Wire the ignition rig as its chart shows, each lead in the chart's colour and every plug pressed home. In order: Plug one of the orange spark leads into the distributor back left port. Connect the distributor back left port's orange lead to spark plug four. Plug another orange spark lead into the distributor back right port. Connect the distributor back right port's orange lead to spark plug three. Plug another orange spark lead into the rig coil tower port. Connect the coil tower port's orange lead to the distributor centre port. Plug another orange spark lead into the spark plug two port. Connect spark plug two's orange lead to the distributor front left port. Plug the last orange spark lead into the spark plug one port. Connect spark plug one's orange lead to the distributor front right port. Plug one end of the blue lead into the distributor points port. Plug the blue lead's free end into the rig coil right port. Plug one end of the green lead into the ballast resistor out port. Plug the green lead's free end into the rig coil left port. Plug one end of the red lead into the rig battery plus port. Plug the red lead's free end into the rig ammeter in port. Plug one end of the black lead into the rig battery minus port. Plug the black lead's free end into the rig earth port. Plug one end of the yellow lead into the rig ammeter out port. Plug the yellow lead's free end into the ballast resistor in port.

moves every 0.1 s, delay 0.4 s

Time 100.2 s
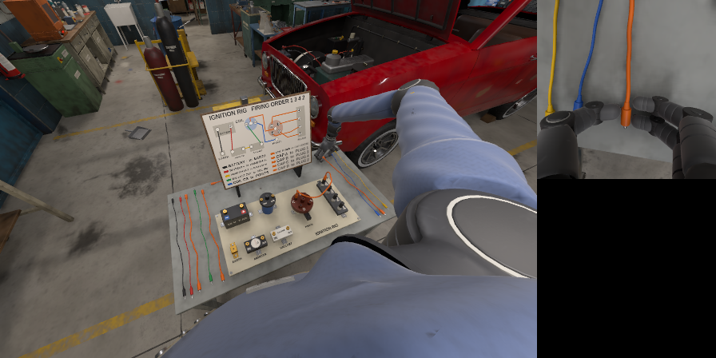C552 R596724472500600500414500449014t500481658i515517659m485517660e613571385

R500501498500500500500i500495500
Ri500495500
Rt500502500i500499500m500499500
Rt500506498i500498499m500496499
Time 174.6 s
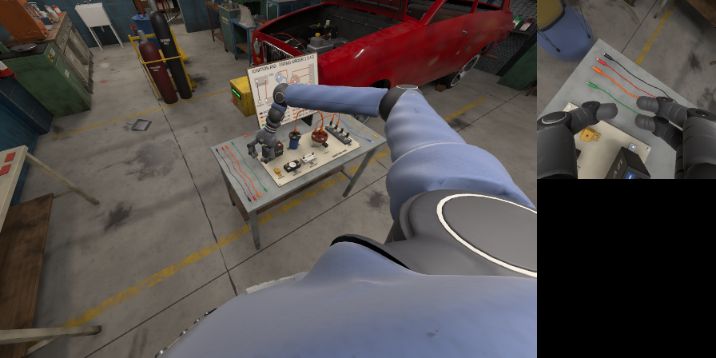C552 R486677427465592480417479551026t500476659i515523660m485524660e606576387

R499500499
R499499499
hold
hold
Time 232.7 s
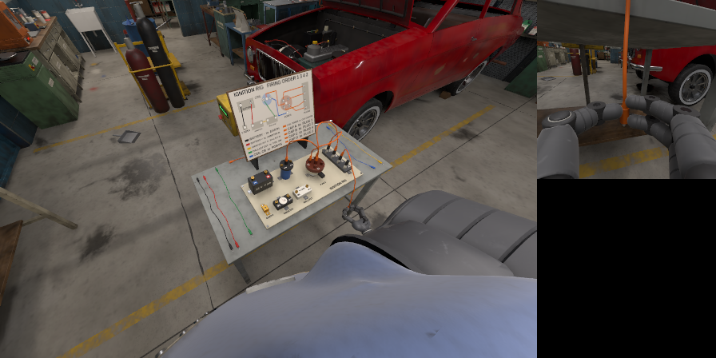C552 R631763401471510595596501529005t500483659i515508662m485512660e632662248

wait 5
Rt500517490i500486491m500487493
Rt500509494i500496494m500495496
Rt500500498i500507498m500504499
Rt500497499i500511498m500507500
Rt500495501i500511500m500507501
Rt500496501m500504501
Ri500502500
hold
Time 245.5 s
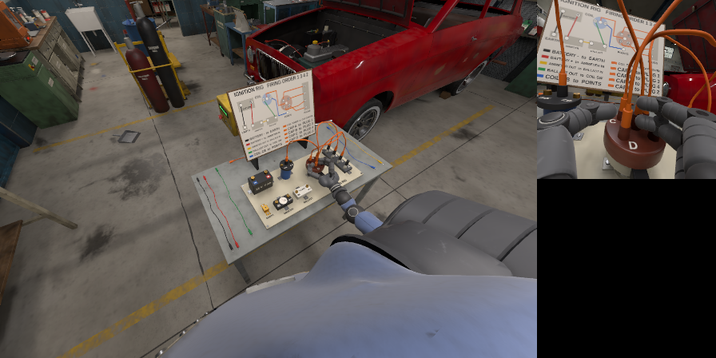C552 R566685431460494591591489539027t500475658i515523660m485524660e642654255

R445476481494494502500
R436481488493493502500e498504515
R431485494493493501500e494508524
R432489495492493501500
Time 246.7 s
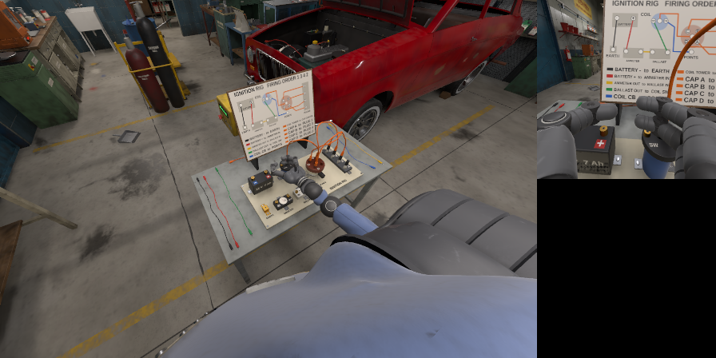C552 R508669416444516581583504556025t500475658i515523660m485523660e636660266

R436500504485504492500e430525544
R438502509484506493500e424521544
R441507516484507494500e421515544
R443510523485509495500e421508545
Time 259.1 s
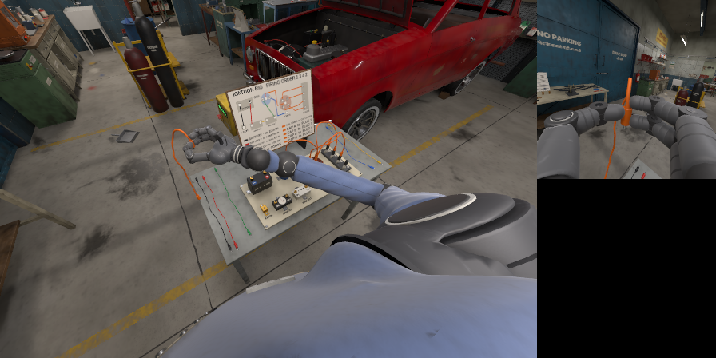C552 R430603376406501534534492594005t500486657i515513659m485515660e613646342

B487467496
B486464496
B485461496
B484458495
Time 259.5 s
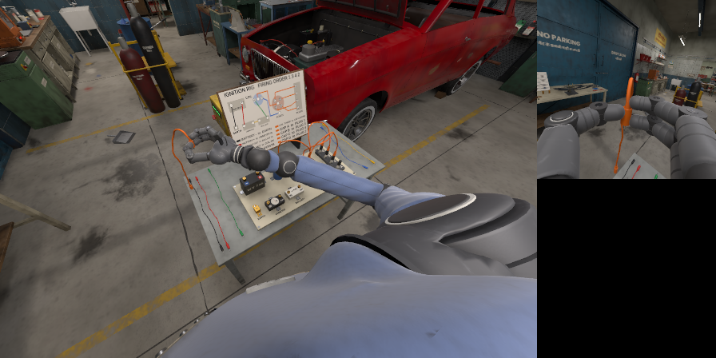C552 R430603376406501534534492594005t500486657i515513659m485515660e611646342

B483456495
B482454495
B480450495
B480448494
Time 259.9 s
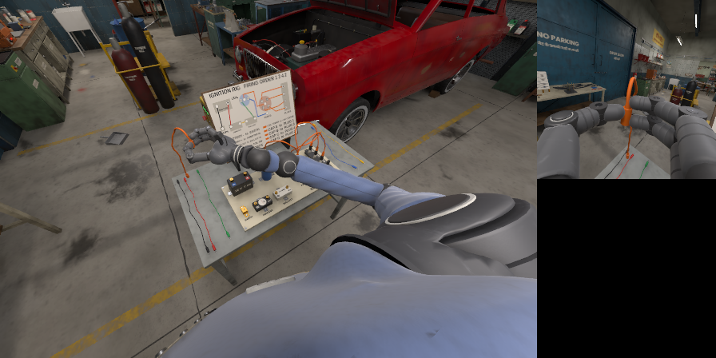C552 R430603375406501534534492594005t500486657i515513659m485515660e611646342

B480447494
B479447494
B478446494
B478445494
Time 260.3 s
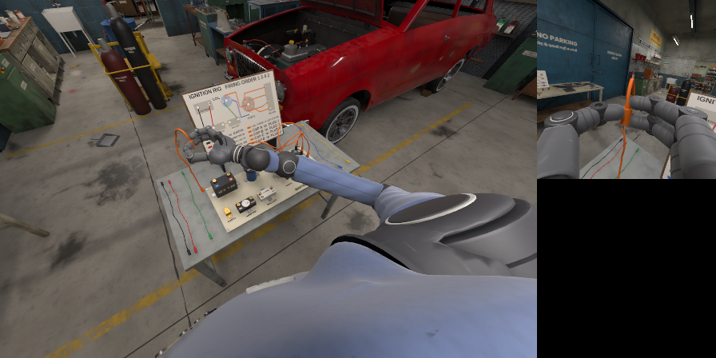C552 R430603375406501534534492594005t500486657i515513659m485515660e610646342

B479445494
B479445494
B479446494
B479446494
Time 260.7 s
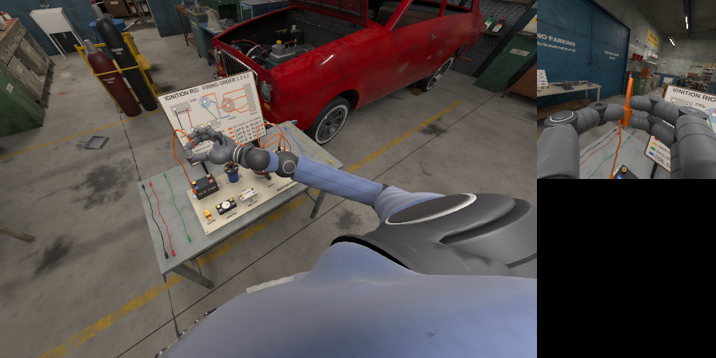C552 R430603375406501534534492594005t500486657i515513659m485515660e609646342

B479447494
B480448494
B481451494
B481453495
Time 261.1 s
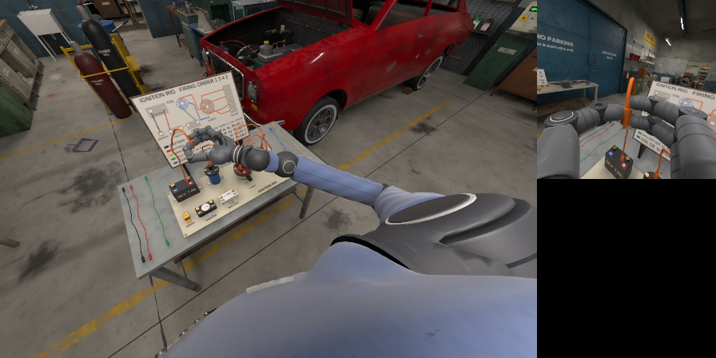C552 R430603375406501534534492594005t500486657i515513659m485515660e609646342

B482454495
B483457495
B484460495
B486463496
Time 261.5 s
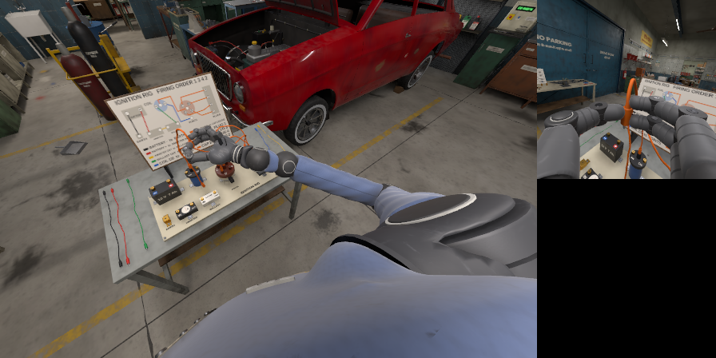C552 R429603375406501534534492594005t500486657i515513659m485515660e609646342

B487466496
B488470497
B490473497
B491477497
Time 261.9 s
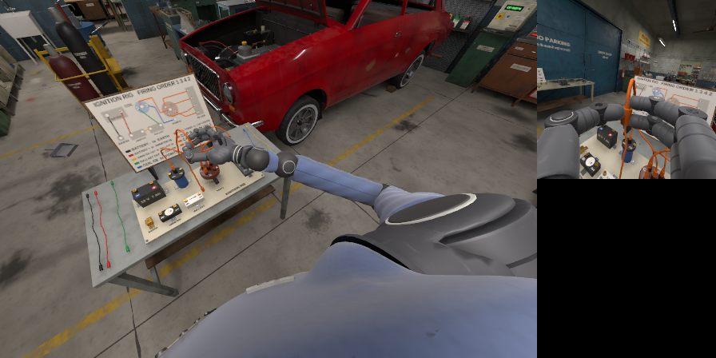C552 R429603375406501534534492594005t500486657i515513659m485515660e609646342

B492480498
B494485499
B496489499
B498493499
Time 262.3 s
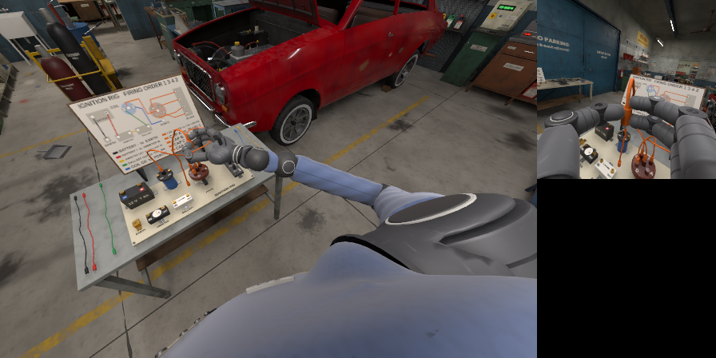C552 R429603375406501534534492594005t500486657i515513659m485515660e610646342

hold
hold
hold
hold
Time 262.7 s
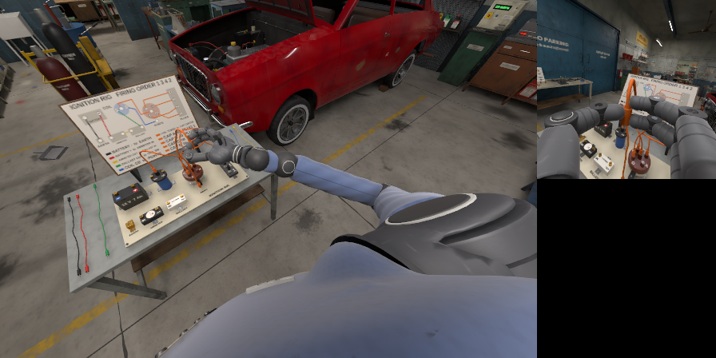C552 R429603375406501534534492594005t500486657i515513659m485515660e611646342

hold
hold
hold
hold
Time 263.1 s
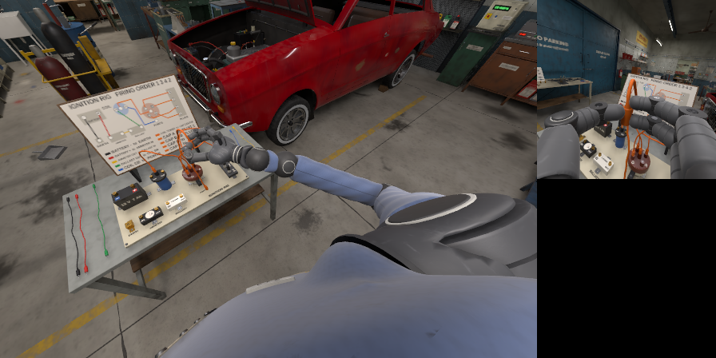C552 R430603375406501534534492594005t500486657i515513659m485515660e612646342

hold
hold
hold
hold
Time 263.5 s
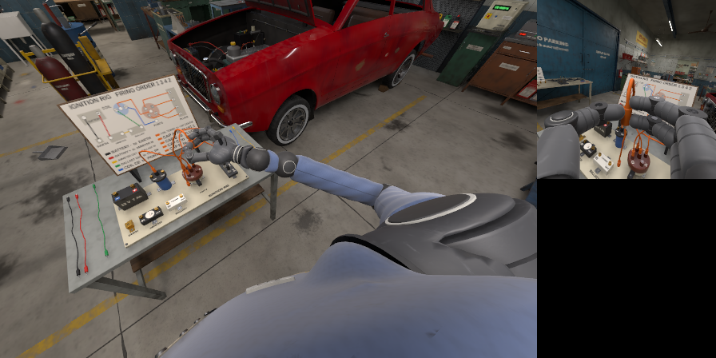C552 R430603375406501534534492594005t500486657i515513659m485515660e612646342

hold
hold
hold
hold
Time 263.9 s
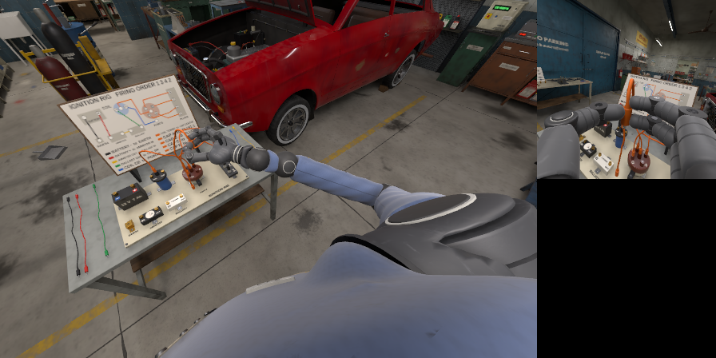C552 R430603375406501534534492594005t500486657i515513659m485515660e612646342

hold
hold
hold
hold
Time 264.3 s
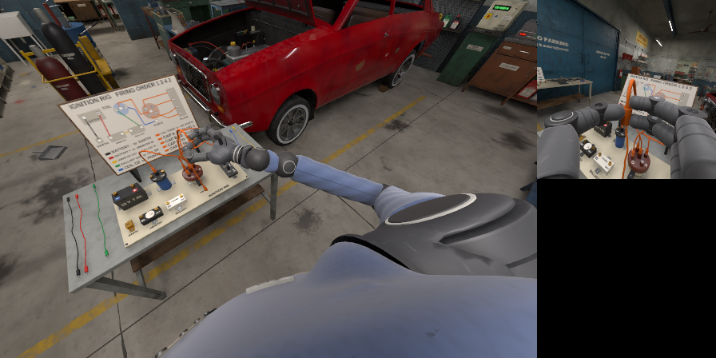C552 R430603375406501534534492594005t500486657i515513659m485515660e612646342

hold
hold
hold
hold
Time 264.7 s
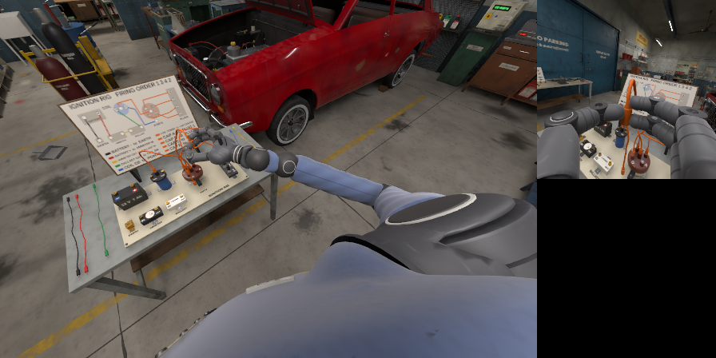C552 R430603375406501534534492594005t500486657i515513659m485515660e612646342

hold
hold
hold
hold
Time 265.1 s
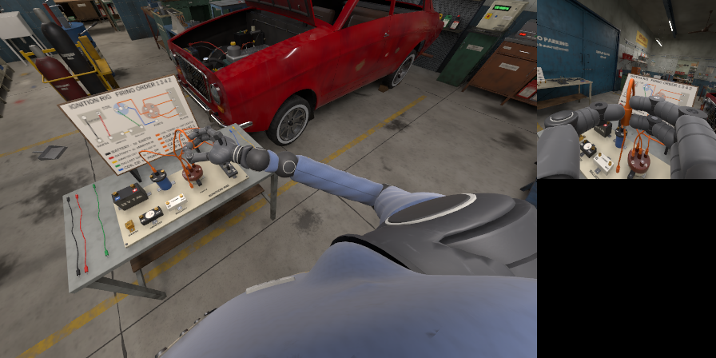C552 R430603375406501534534492594005t500486657i515513659m485515660e612646342

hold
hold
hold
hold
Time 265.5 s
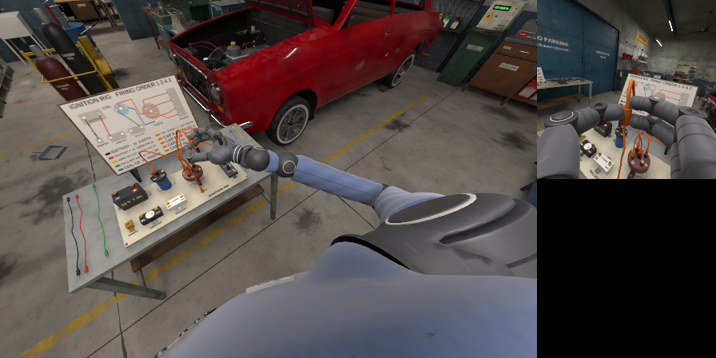C552 R430603375406501534534492594005t500486657i515513659m485515660e612646342

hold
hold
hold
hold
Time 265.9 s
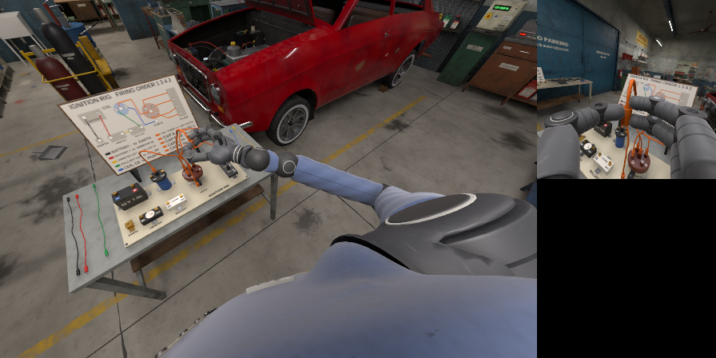C552 R430603375406501534534492594005t500486657i515513659m485515660e612646342

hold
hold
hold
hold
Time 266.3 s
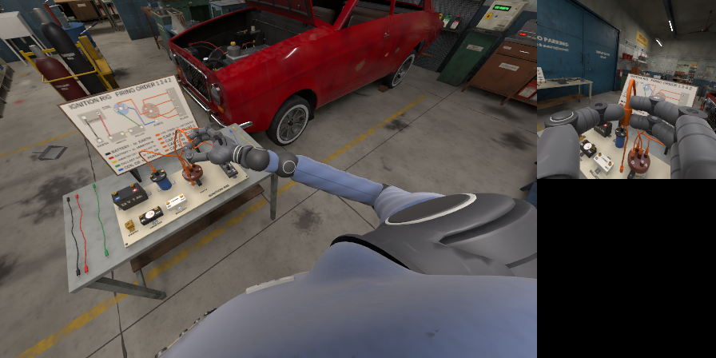C552 R430603375406501534534492594005t500486657i515513659m485515660e612646342

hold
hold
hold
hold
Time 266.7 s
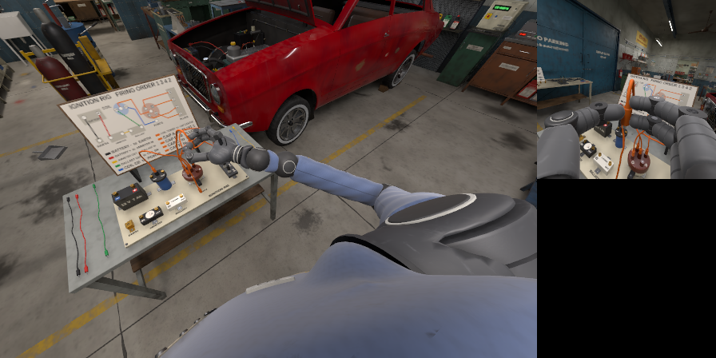C552 R430603375406501534534492594005t500486657i515513659m485515660e612646342

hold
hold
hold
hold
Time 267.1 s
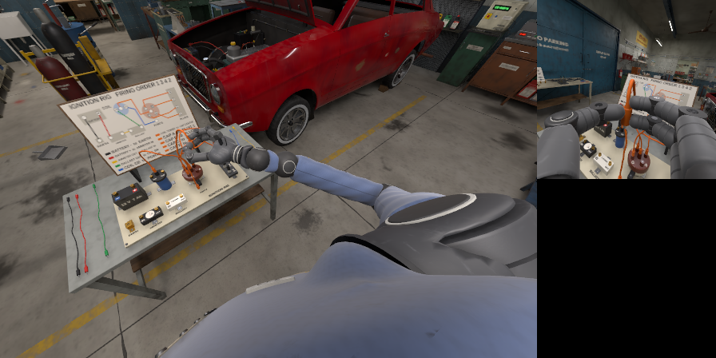C552 R430603375406501534534492594005t500486657i515513659m485515660e612646342

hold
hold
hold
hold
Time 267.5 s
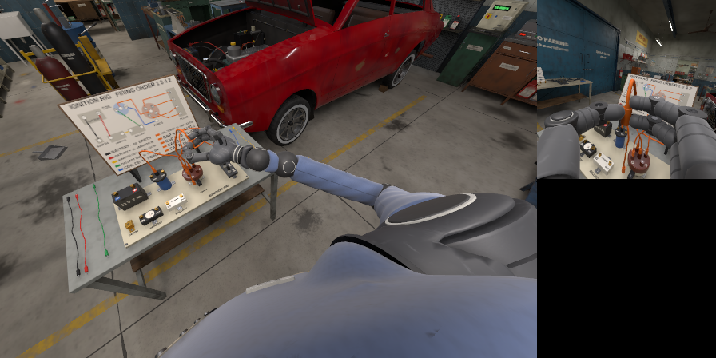C552 R430603375406501534534492594005t500486657i515513659m485515660e612646342

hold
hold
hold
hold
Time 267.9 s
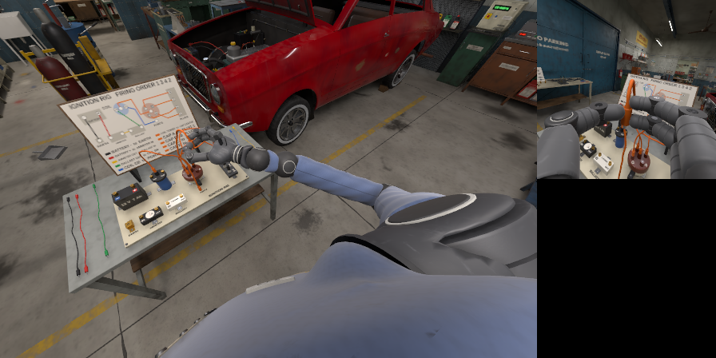C552 R430603375406501534534492594005t500486657i515513659m485515660e612646342

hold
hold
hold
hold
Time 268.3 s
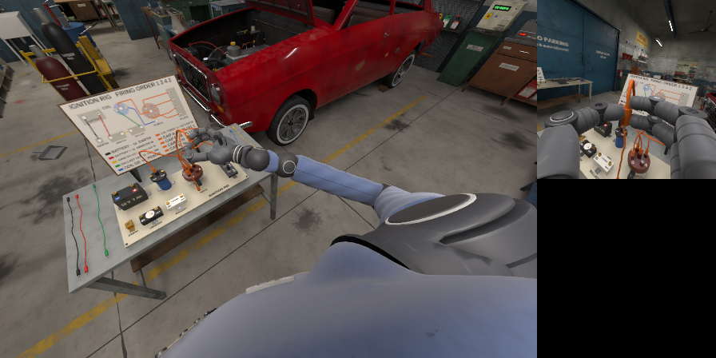C552 R430603375406501534534492594005t500486657i515513659m485515660e612646342

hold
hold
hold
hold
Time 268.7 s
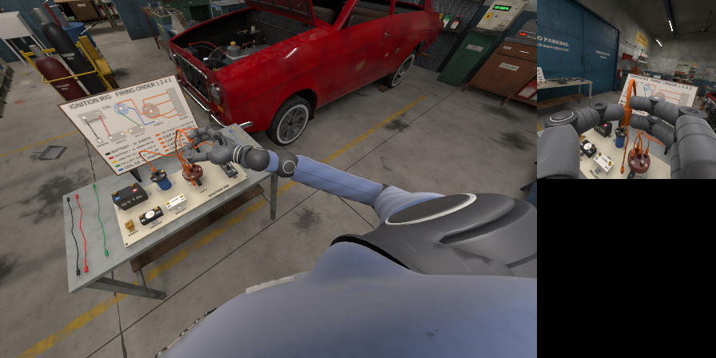C552 R430603375406501534534492594005t500486657i515513659m485515660e612646342

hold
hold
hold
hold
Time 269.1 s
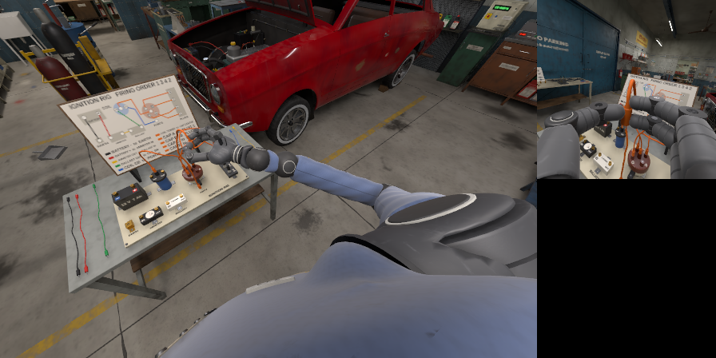C552 R430603375406501534534492594005t500486657i515513659m485515660e612646342

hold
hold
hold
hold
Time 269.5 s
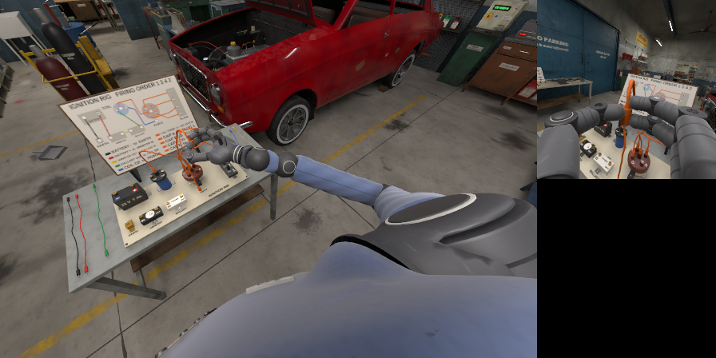C552 R430603375406501534534492594005t500486657i515513659m485515660e612646342

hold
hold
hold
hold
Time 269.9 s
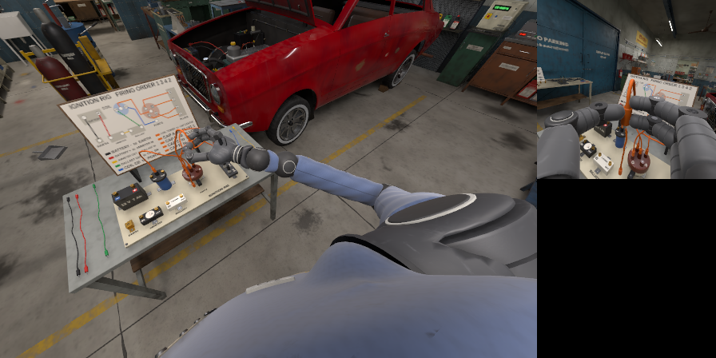C552 R430603375406501534534492594005t500486657i515513659m485515660e612646342

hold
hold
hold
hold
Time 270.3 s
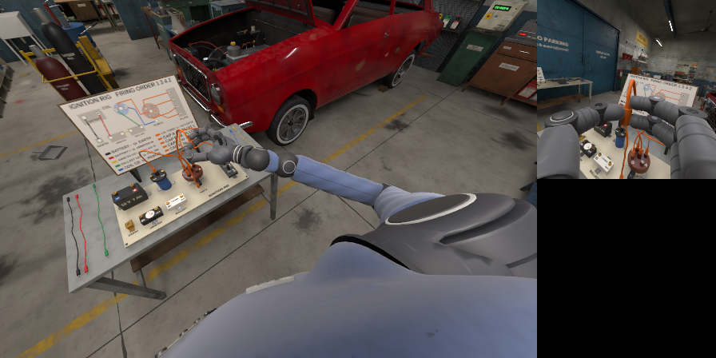C552 R430603375406501534534492594005t500486657i515513659m485515660e612646342

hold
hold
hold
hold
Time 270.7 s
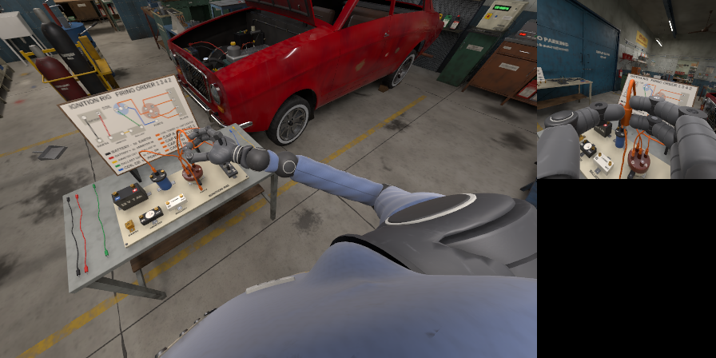C552 R430603375406501534534492594005t500486657i515513659m485515660e612646342

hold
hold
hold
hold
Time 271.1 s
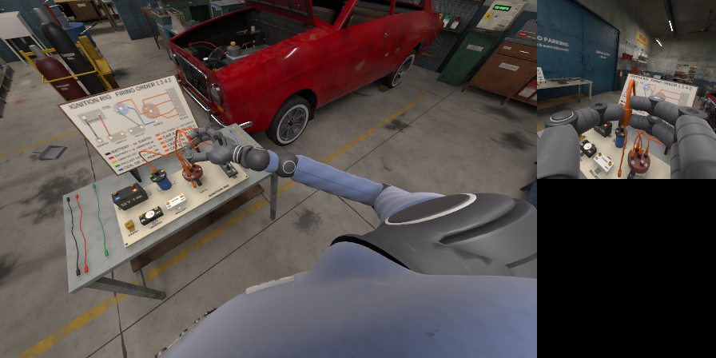C552 R430603375406501534534492594005t500486657i515513659m485515660e612646342

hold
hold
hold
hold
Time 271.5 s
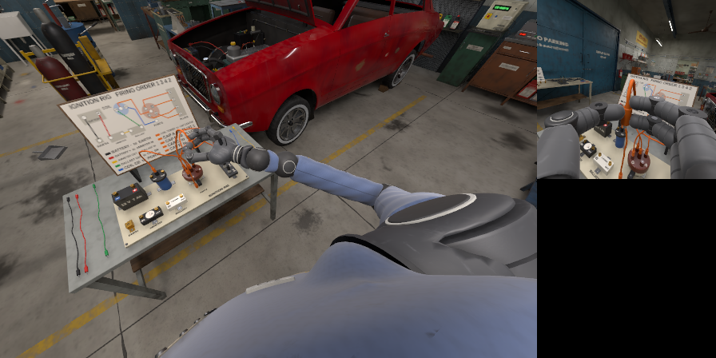C552 R430603375406501534534492594005t500486657i515513659m485515660e612646342

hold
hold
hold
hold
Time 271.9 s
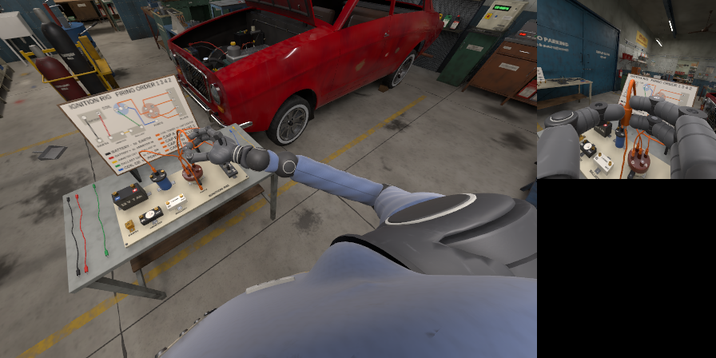C552 R430603375406501534534492594005t500486657i515513659m485515660e612646342

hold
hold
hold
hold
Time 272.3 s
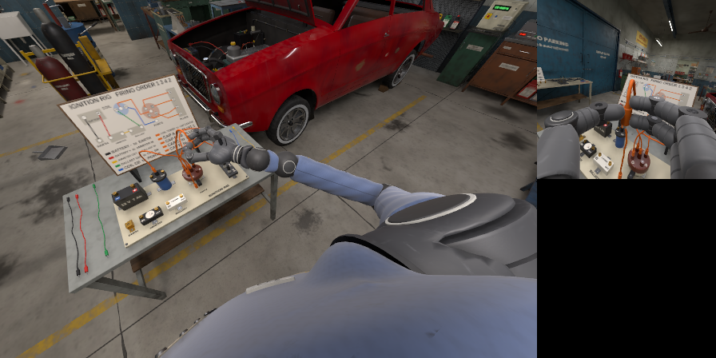C552 R430603375406501534534492594005t500486657i515513659m485515660e612646342

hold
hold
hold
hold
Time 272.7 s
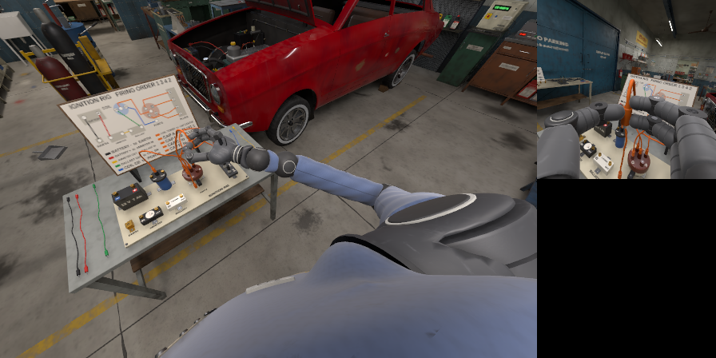C552 R430603375406501534534492594005t500486657i515513659m485515660e612646342

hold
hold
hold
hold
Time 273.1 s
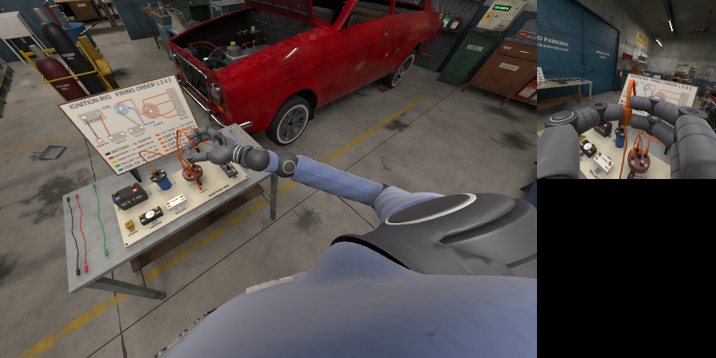C552 R430603375406501534534492594005t500486657i515513659m485515660e612646342

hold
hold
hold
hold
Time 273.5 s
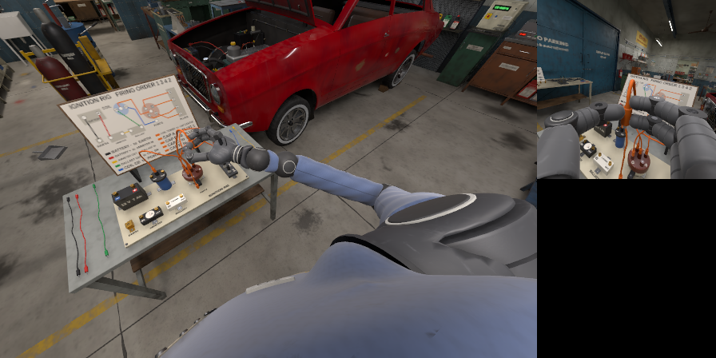C552 R430603375406501534534492594005t500486657i515513659m485515660e612646342

R509501490499498500500
R520504481499497501500
R535508469498495501500
R544511462497493502500
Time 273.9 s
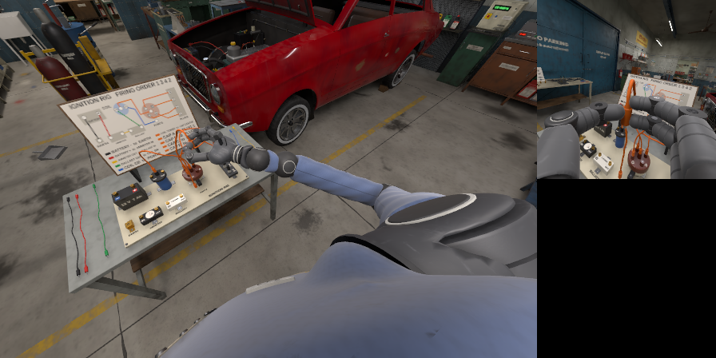C552 R430603375406501534534492594005t500486657i515513659m485515660e612646342

R549518460497492502500
R547527464497491502500e567454469
R540541477498491501500
R533555492498492501500
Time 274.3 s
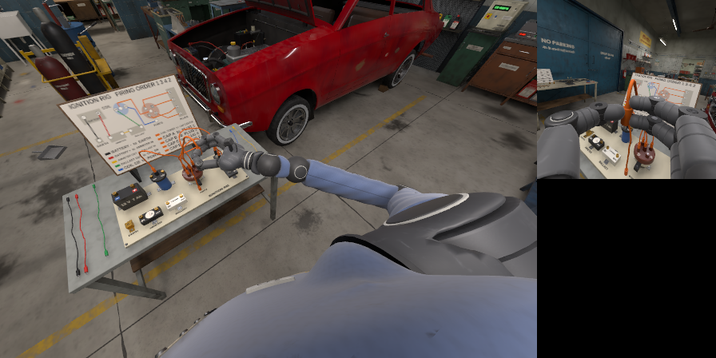C552 R440605366404501529529495596005t500486657i515513659m485515660e623642337

R526564504499492501500
R521567510500493500500
R517565516501493500500
R513564522500494500500
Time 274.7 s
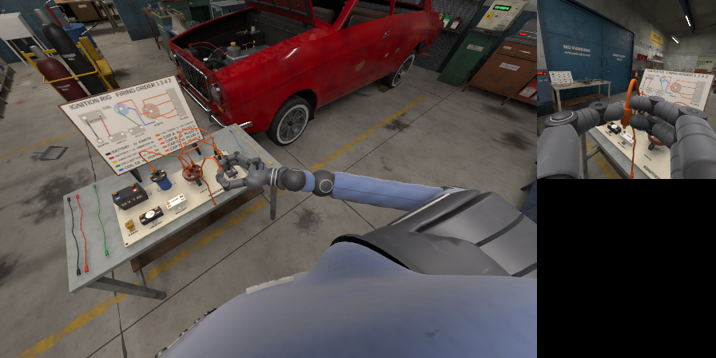C552 R458619355401500517517499599005t500486657i515513659m485515660e648626326

R503554534500494500500e485513510
R492544547500495499500e475519519
R483533559500496499500e466522526
R478524562500497499500e462522528
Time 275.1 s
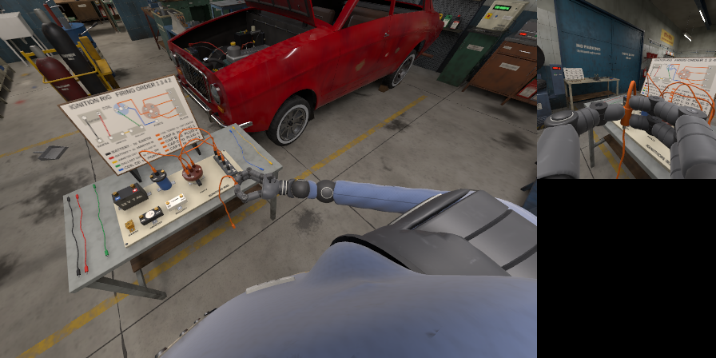C552 R467646360400499507507500600005t500486657i515513659m485514660e654623319

R475519563500498499500e458519531
R475518562500498499500e456516533
R474517561e454514534
R472516561501499498500
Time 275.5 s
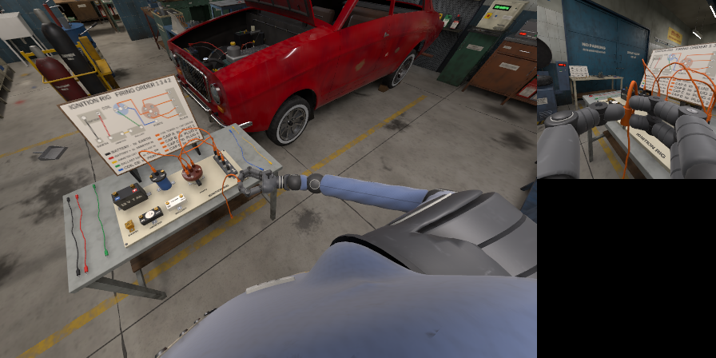C552 R463664380400499500500500600005t500486657i515513660m485514660e644631325

R469515558
R469512554500500499500
R473509543
R478505533
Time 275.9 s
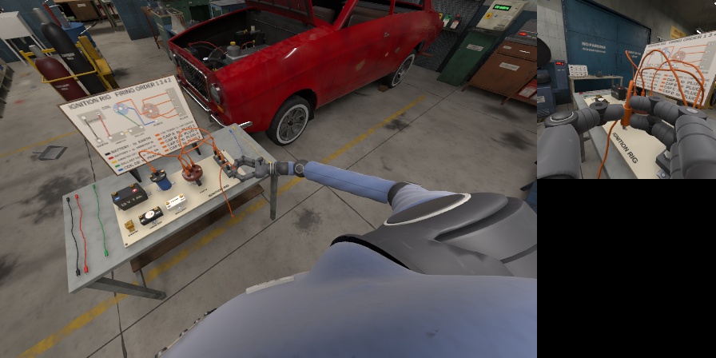C552 R453672407400499497497500600005t500486657i515513660m485514660e626639339

R484503523
R488502516e482496513
R494501508e490496508
hold
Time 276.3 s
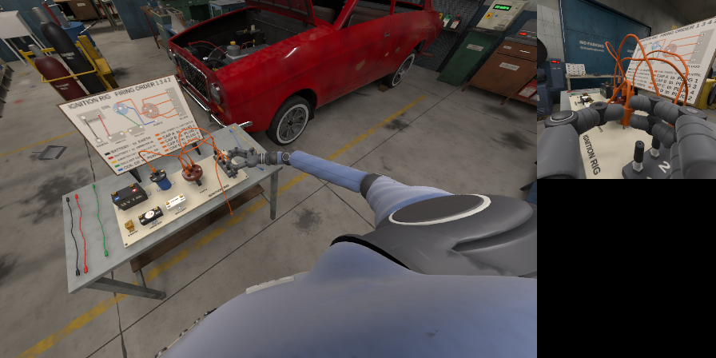C552 R442678428400499495495500600005t500486657i515513660m485514660e605642351

hold
hold
hold
hold
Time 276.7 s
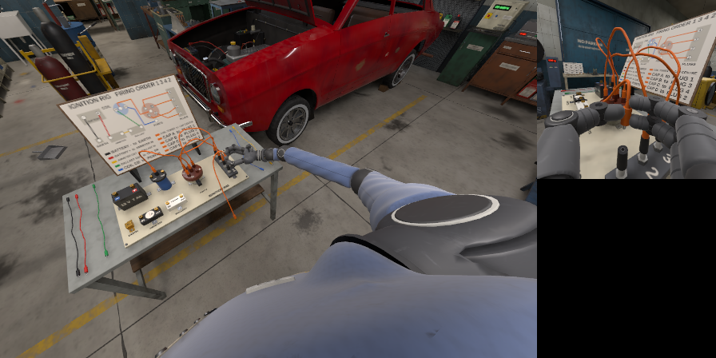C552 R438679434400499496496500600005t500486657i515513660m485514660e597641357

hold
R500498500
hold
hold
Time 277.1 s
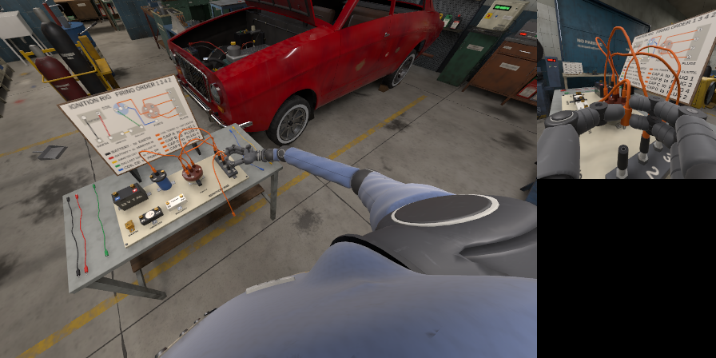C552 R438679434400500496496500600005t500486657i515513660m485514660e597641356

hold
hold
hold
R500503498504500505500
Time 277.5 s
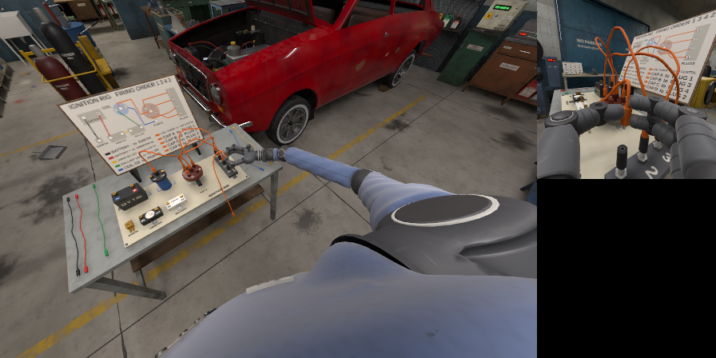C552 R438679435400500496496500600005t500486657i515513660m485514660e597641356

R500508497507500510500
R500513496508500511500
R500513497507501510500
R500514497504500507500
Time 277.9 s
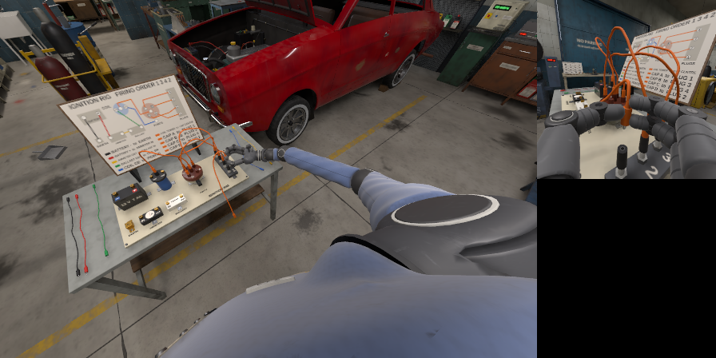C552 R438679435400499496496500600005t500486657i515513660m485514660e597641357

R500513498
R499506499
R499501499
hold
